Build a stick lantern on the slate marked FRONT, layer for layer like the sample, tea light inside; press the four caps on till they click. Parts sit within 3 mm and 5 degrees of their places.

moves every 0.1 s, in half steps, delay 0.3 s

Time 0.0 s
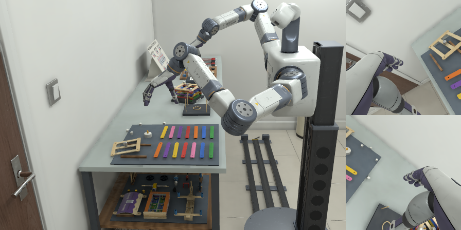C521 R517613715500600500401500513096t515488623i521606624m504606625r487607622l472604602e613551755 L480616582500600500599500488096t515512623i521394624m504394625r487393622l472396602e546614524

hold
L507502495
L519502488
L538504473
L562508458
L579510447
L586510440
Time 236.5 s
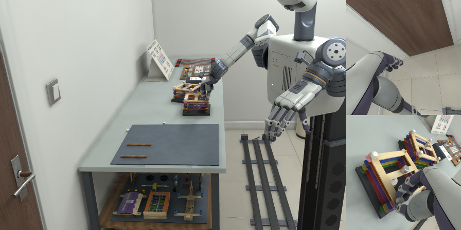C521 R538664728497600504457495590009t515534624i524557626m506557626r490540565l479539558e616567713 L567600463500600500595500530096t515512623i521394624m504394625r487393622l472396602e669573451

R500500502i500503500r500500501l500500501
hold
hold
hold
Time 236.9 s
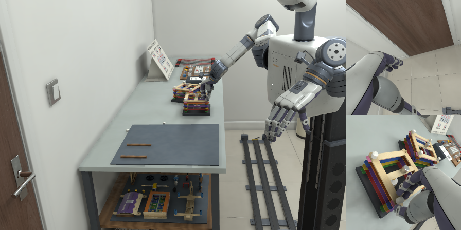C521 R537664727497600504457495590018t515529624i524562626m506562626r490540565l479539558e616567713 L567600463500600500595500530096t515512623i521394624m504394625r487393622l472396602e669573451

R500484500
R496466497
R480448490500496500500
R455440480500492500500t500499500
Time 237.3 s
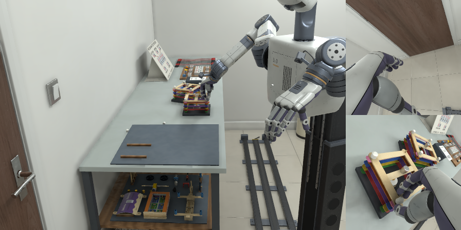C521 R537664728497600504457495590019t515530624i524564626m506564626r490540565l478539559e616567713 L567600463500600500595500530096t515512623i521394624m504394625r487393622l472396602e669573451

R427460470500486498500
R404488461500482498500
R393506457498480500500e418538522
R393510457498480500500m500501500e417540517
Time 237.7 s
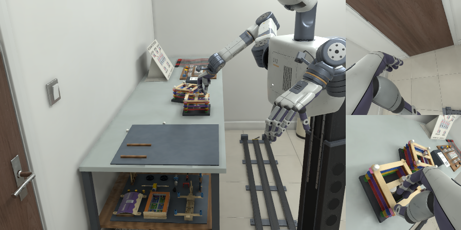C521 R532653725497600504454495588019t515530624i524564626m506564626r490540565l478539559e616564712 L568600463500600500595500530096t515512623i521394624m504394625r487393622l472396602e669573451

R395512455498480500500e410542512
R397514456500480500500e410540508
R395518455500480500500e408540501
R396522458500480500500e411542496
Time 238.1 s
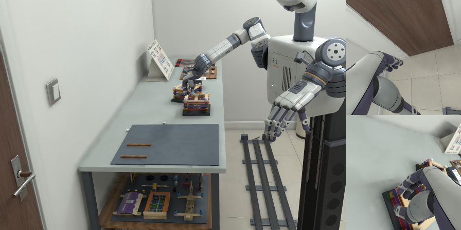C521 R510654716498600502442497581020t515529624i524564626m506564626r490540565l478539559e601570716 L567600463500600500595500530096t515512623i521394624m504394625r487393622l472396602e668574451

R398528458498480500500
R397528456498480500500l501500501
R399528456500482500500
R399528456500482500500
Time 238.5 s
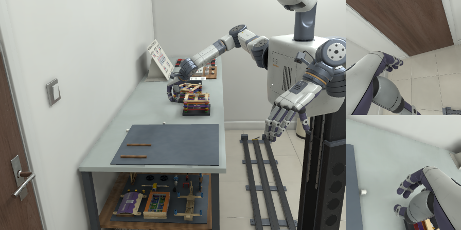C521 R489658708498600501431498572020t515529624i524564626m506565626r490540565l478539559e582578716 L567600463500600500595500530096t515512623i521394624m504394625r487393622l472396602e669573451

R396528458500480500500
R398530458498480500500t500499500i500501500
R398530458498480500500
R399528456500480500500
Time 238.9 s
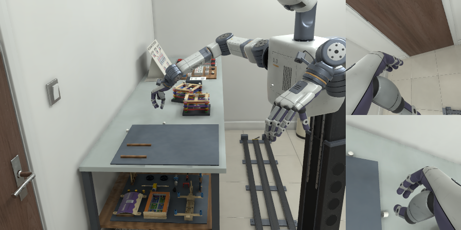C521 R468664699499600500422499562020t515529624i524564626m506565626r491540566l479539560e564587712 L567600463500600500595500530096t515512623i521394624m504394625r487393622l472396602e669573451

R399528456500480500500e416536435
R398530458500480500500e419532428
R402530461500482502500
R411530465500484502500m500501500
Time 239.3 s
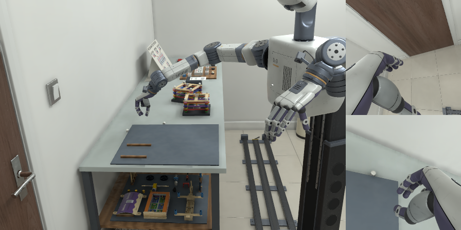C521 R447670690500600499413501550022t515528624i524565626m506565626r491540566l479539560e547596702 L567600463500600500595500530096t515512623i521394624m504394625r487393622l472396602e669573451

R442530475500488502500
R471530490
R492520500
hold
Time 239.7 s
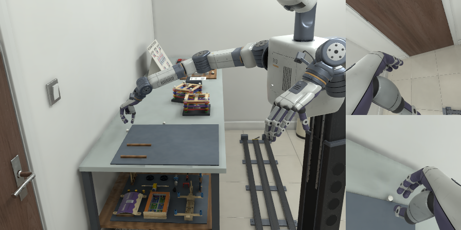C521 R428677682501600498408501539022t515528624i524565626m506565626r491540566l479539560e531603686 L567600463500600500595500530096t515512623i521394624m504394625r487393622l472396602e668574451

R500500502500500500500
R500500500
hold
hold
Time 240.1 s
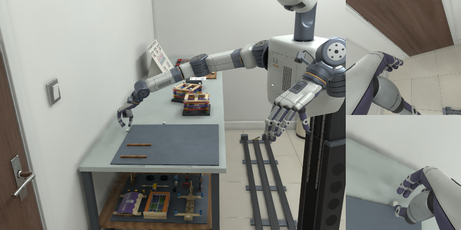C521 R426680682500600499407501538022t515528624i524565626m506565626r491540566l479539560e528606681 L567600463500600500595500530096t515512623i521394624m504394625r487393622l472396602e668574451

R501506504
R503512507
R503514505
R502514502
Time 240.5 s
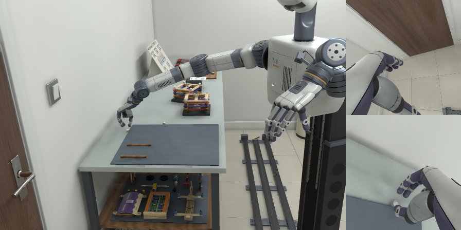C521 R426680681500600498407501537022t515528624i524565626m506566626r491540566l479539560e527606681 L567600463500600500595500530096t515512623i521394624m504394625r487393622l472396602e668574451

R500520500
R500524500
R500522500
R500516500
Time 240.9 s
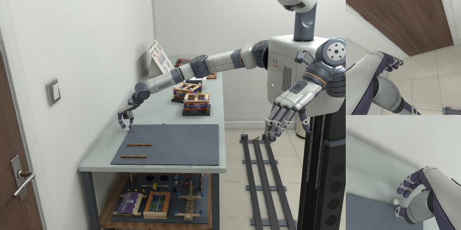C521 R427683682500600498407501537022t515528624i524565626m506566626r491540566l479539560e528607680 L567600463500600500595500530096t515512623i521394624m504394625r487393622l472396602e668574451

hold
R500506500
hold
Rt501504501i500494500m500494500
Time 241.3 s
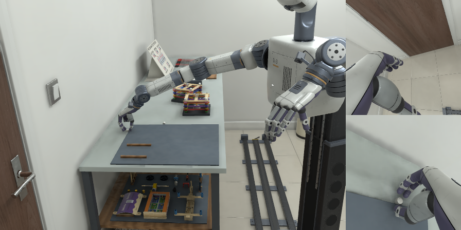C521 R427686682500600498407501537022t514528624i524565626m506566626r491540566l479539560e527609678 L567600463500600500595500530096t515512623i521394624m504394625r487393622l472396602e668574451

Rt501504501
Rt501505500i500493500m500494500
Rt501508499i500493499m500494499
Rt501509499i500493500m500494500
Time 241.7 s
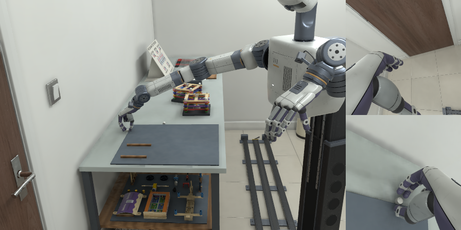C521 R427686682500600498407501538019t514529625i524563626m506563626r491540566l479539560e527610678 L568600463500600500595500530096t515512623i521394624m504394625r487393622l472396602e668574451

Ri500494500m500494500
Rt500505500i500501500m500501500
Rt501503499i499499499m500499499l500500499
hold
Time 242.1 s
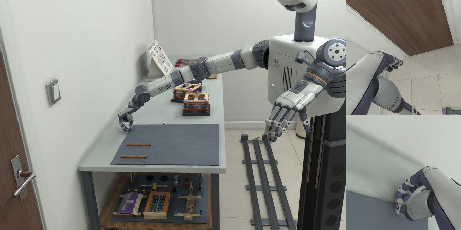C521 R427686682500600498407501537008t515533625i524555626m506556626r491540566l479539560e527610678 L568600463500600500595500530096t515512623i521394624m504394625r487393622l472396602e668574451

Rr500500499
Rl500500499
hold
hold
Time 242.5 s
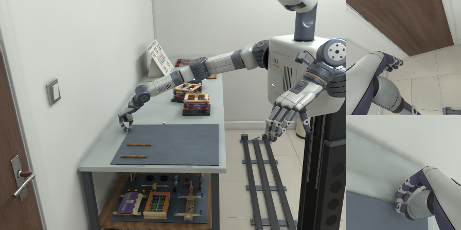C521 R427686682500600498407501538008t515534625i524556626m506557626r491540566l479539559e527610678 L568600463500600500595500530096t515512623i521394624m504394625r487393622l472396602e668574451

Rt500501500i500499500m500499500
Rt500501500i500500501m500499500
Rt500498500i500502500m500502500
Rt500495500i500504500m500505500
Rt500491500i501512500m500510500r500500501l500500501
Ri500510499m500508499
